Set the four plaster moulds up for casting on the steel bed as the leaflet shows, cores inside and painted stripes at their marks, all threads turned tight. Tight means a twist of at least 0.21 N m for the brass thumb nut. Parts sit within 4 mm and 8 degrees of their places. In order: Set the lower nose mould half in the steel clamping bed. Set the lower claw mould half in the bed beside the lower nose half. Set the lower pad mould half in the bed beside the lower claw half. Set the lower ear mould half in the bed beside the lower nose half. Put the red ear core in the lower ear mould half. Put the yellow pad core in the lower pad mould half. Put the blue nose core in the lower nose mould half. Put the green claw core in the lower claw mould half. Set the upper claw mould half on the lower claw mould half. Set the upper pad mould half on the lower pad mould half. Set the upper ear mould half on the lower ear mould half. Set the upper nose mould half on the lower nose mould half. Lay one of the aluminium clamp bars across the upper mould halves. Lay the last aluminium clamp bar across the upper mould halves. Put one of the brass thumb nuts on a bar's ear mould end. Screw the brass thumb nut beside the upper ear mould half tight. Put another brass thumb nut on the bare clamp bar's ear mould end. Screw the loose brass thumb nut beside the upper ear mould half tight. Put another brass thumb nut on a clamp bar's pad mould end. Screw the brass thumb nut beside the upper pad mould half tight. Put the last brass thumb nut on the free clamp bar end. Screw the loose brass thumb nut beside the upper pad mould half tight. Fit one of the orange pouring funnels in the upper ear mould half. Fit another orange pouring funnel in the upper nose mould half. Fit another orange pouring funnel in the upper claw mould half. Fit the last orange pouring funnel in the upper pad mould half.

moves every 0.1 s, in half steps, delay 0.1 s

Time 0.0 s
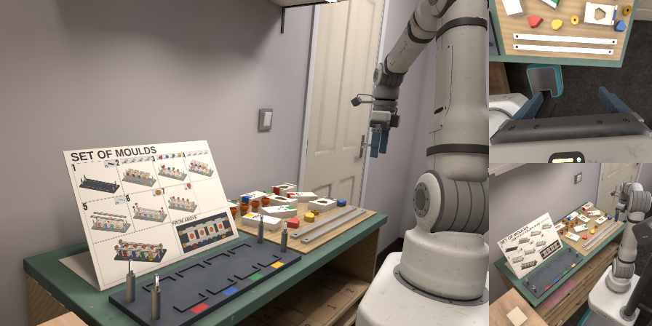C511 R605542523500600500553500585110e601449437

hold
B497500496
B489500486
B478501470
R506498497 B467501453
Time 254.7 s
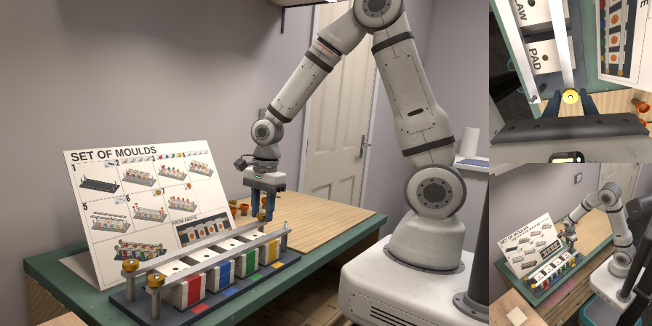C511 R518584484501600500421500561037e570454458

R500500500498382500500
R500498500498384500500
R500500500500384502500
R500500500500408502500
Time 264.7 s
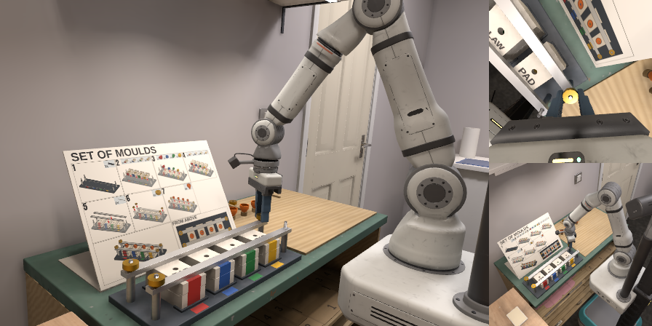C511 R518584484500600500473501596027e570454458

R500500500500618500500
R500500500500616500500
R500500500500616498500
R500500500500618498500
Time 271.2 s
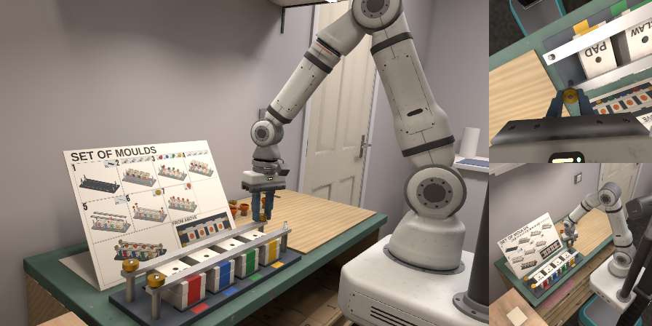C511 R518585484501600500411500454027e570454459

R500500500500616500500
R500500500500616500500
R500500500500616500500
R500500500500618500500
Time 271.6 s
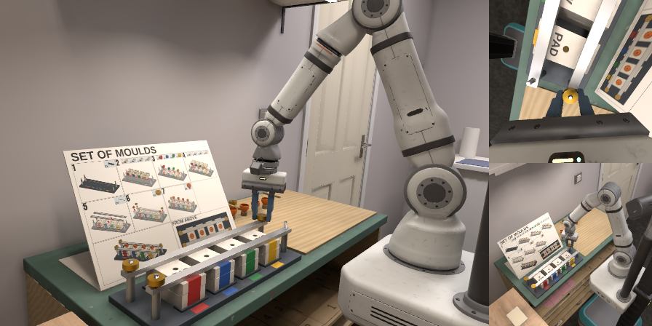C511 R518585484500600499406500534027e570454459

R500498500500618498500
R500498500500618498500
R500498500500616498500
R500498500500616498500
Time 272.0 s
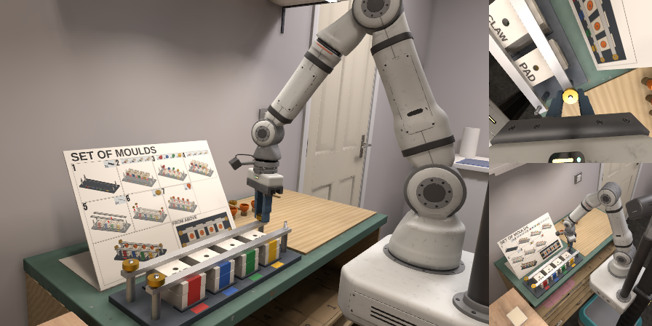C511 R518585484500600500463500593027e570454459

R500498500500618498500
R500500500500618500500
R500500500500616500500
R500500500500616500500
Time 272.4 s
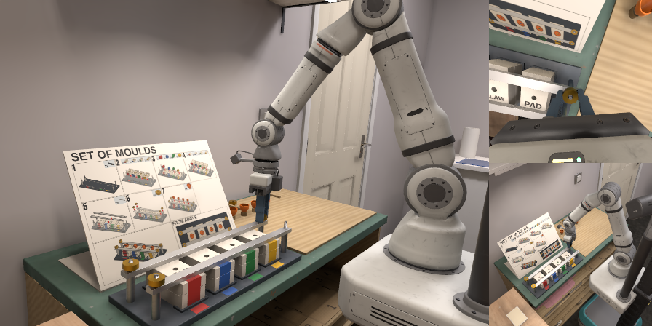C511 R518585484500600500545500589027e570454459

R500500500500618498500
R500500500500618498500
R500500500500618498500
R500500500500618500500
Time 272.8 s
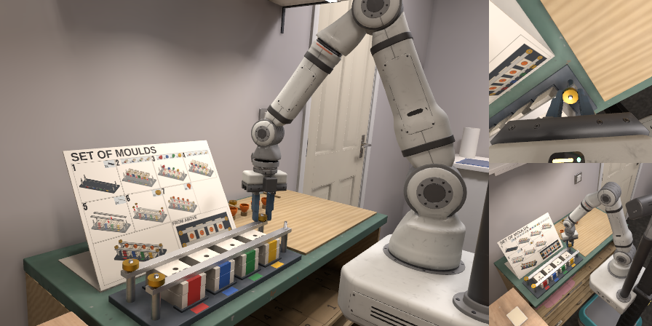C511 R518585484500600500597500526027e570454459

R500498500500616498500
R500498500500616498500
R500498500500618498500
R500500500500618498500
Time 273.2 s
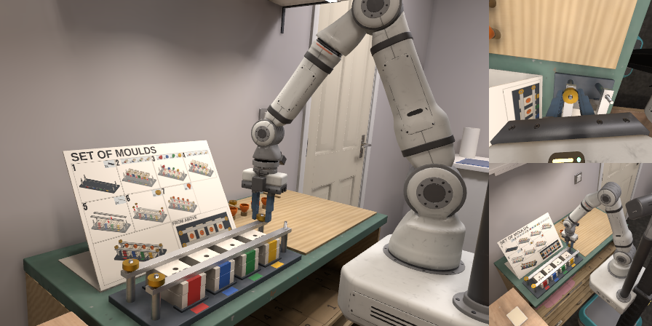C511 R518585484500600500583500445027e570454458

R500500500500616498500
R500500500500616498500
R500500500500618498500
R500500500500592500500
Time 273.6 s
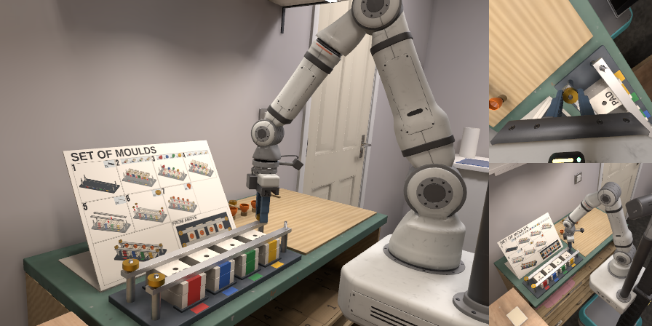C511 R518585484500600500514500401027e570454459

R500498500500548500500
hold
hold
hold
